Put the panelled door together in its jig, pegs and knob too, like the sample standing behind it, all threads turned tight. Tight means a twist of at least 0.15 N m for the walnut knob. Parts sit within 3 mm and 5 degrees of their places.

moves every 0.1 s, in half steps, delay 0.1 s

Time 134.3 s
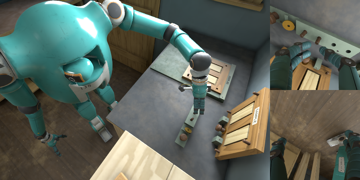C556 R348776302520597487487516598126t500425646i512574647m488574647e358650327 L574637316522588459535532588018t500518646i512484646m488483647e547602412

L500528497
L500524500
L501516501
hold
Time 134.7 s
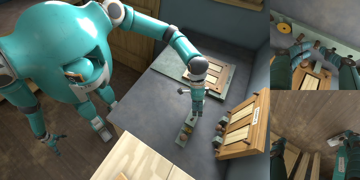C556 R348776302520597487487516598126t500425646i512574647m488574647e358650327 L574642315524588459535531588018t500518646i512484646m488483647e547604412

hold
Lt500501500i500508500
Lt500487500
Li500507500
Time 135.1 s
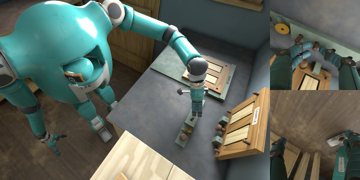C556 R348776302520597487487516598126t500425646i512574647m488574647e358650327 L574643316524588459535531588015t500517645i512487647m488483647e547604412

Lt500489500
Lt500493500i500505500
Lt500495499i500508498
Li500512496
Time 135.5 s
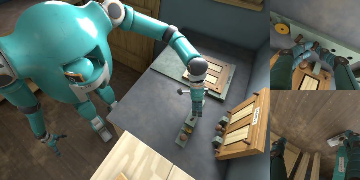C556 R348776302520597487487516598126t500425646i512574647m488574647e358650327 L574643316524588459535531588005t500508647i512488648m488483647e546604412

Li500515494
Li500518492
hold
hold
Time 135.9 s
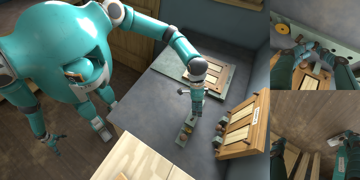C556 R348776302520597487487516598126t500425646i512574647m488574647e358650327 L574643315524588459535531588005t500509647i512491648m488483647e547604412

L500492500
L500482500
L501472499
L503468503
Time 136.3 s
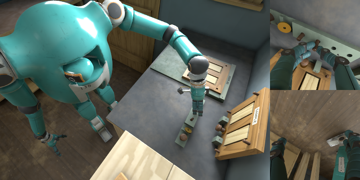C556 R348776302520597487487516598126t500425646i512574647m488574647e358650327 L574639315524588459535531588006t500511648i512492647m488483647e547603411

L515468516500498500500
L528474534500496500500
L546484556499490499500
L560490573499484499500
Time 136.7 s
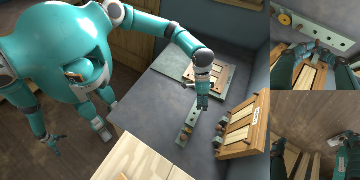C556 R348776302520597487487516598126t500425646i512574647m488574647e358650327 L578634321525588460533531589006t500511648i512492647m488483647e548600414

L566494581499480499500
L566496581499480499500
L568498583499478499500
L569498581497478497500
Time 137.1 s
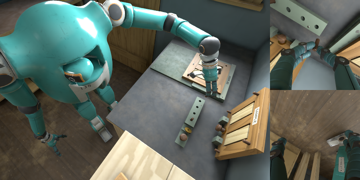C556 R348776302520597487487516598126t500425646i512574647m488574647e358650327 L593633338531587463520532592006t500511648i512492647m488483647e547596426

L569498584497478497500
L568498583499478499500
L566496581499478499500
L569496581499478499500
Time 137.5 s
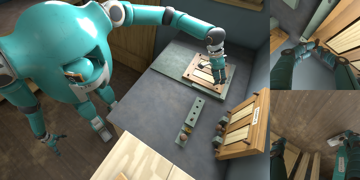C556 R348776302520597487487516598126t500425646i512574647m488574647e358650327 L610632358539586467503534594006t500511648i512492647m488483647e544591438

L568498583499478499500
L568498583497478497500
L568498583497478497500
L568496580499480499500
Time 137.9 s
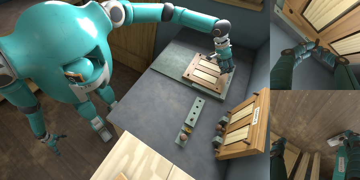C556 R348776302520597487487516598126t500425646i512574647m488574647e358650327 L625631376545585472488536592006t500511648i512492647m488483647e543589441

L565502577500484497500
L560508570500486497500
L547514555
L531514537
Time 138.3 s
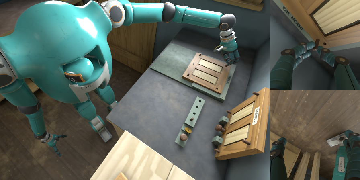C556 R348776302520597487487516598126t500425646i512574647m488574647e358650327 L638632391548584476480537591006t500511648i512492647m488483647e544589439

L515508519
L504502507500500500500
L500500500
hold
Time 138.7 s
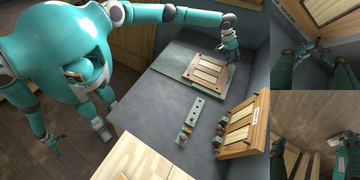C556 R348776302520597487487516598126t500425646i512574647m488574647e358650327 L640633394548584476480537591006t500511648i512492647m488483647e544589438

hold
L500506500
L501512501
L501514501
L503510500
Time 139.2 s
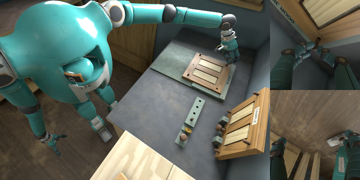C556 R348776302520597487487516598126t500425646i512574647m488574647e358650327 L640635394548584476480537591006t500511648i512492647m488483647e544590438

L500508497
L498506496
L498506496
hold
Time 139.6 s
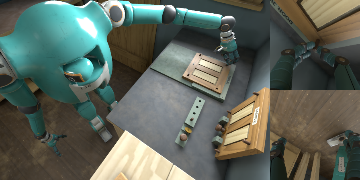C556 R348776302520597487487516598126t500425646i512574647m488574647e358650327 L641636394548584476480537591006t500511648i512492647m488483647e544590438

hold
L500506497t500496499i500499500
Lt500501500i500501500
L500506497t500502500i500499500m500498500
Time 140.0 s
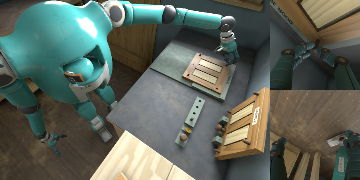C556 R348776302520597487487516598126t500425646i512574647m488574647e358650327 L641636393548584476480537591006t500511648i512492647m488483647e544590437

Lt500503500i500499499m500497500
L501494499506502500500t500504499i500497499m500495500
L501484499513504501500t500510499i500492500m500492500
L500478500516506501500t500511498i500489500m500491500
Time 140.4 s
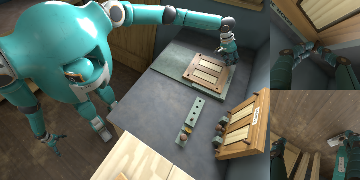C556 R348776302520597487487516598126t500425646i512574647m488574647e358650327 L641637393548585477480535591012t500514648i512489647m488480647e544590437

L500478500517508502500t500507499m500495500
L500480497520508502500t500502499i500495500m500501500
L500482494520508502500m500505500
L500490489518508501500m500505500
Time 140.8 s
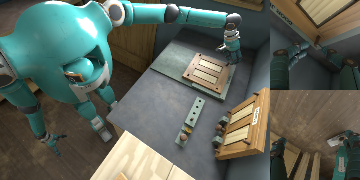C556 R348776302520597487487516598126t500425646i512574647m488574647e358650327 L640632393546588488486521597029t500523646i512479647m488474647e547586432

L501496482518508501500
L499500477518506501500t500499500
L499502477517506502500
L499502480514506502500
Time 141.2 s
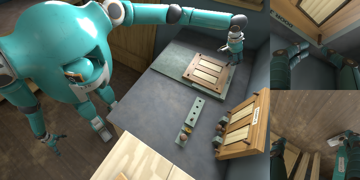C556 R348776302520597487487516598126t500425646i512574647m488574647e358650327 L640631390545589496490509599027t500523646i512479647m488478647e549586428

L500502486513506501500
L500502492
hold
hold
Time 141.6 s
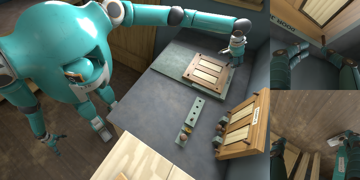C556 R348776302520597487487516598126t500425646i512574647m488574647e358650327 L640631387544590502494500600026t500522646i512479647m488479647e550585423

hold
L501506501
L503512500
L503514500
L499518499
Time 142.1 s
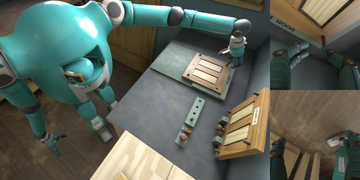C556 R348776302520597487487516598126t500425646i512574647m488574647e358650327 L641632387544590502494500600026t500522646i512479647m488479647e550586422

L496522499t500501500
L496522499
L497524497t500501500
L497524497
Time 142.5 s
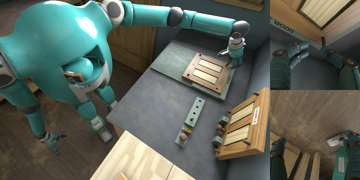C556 R348776302520597487487516598126t500425646i512574647m488574647e358650327 L640633387545589503494500600026t500522645i512479647m488479647e550587423

L497524497
L497522497
L497522497
L499526499
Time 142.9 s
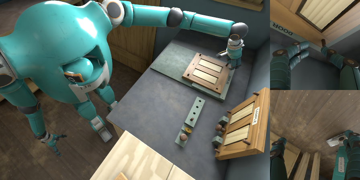C556 R348776302520597487487516598126t500425646i512574647m488574647e358650327 L640635387545589503494499600026t500522645i512479647m488479647e550587423

L500524497
L500528497
L500530497t500501502
hold
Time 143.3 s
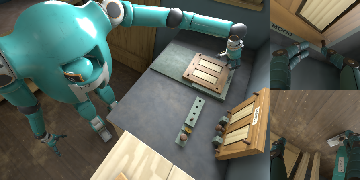C556 R348776302520597487487516598126t500425646i512574647m488574647e358650327 L640636387545589503494499600026t500521644i512479647m488479647e550588423

Lt500502502
hold
hold
L501492499t500502501i500501499m500502499
